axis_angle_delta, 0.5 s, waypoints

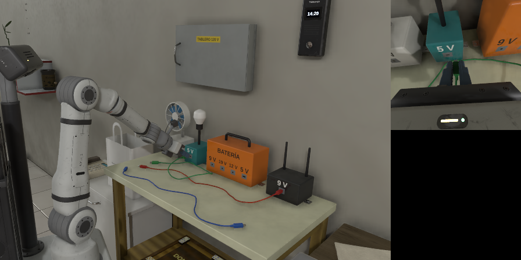R 556 239 61, 78 22 -59, 28 -96 1, 12. Camera -4 -980 551, 43 86 -27, 90 -44 2

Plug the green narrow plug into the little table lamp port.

position: 0.6 2.1 -1.1; rotation: -0.21 0.34 0.92 2.1; gripper: 0.0
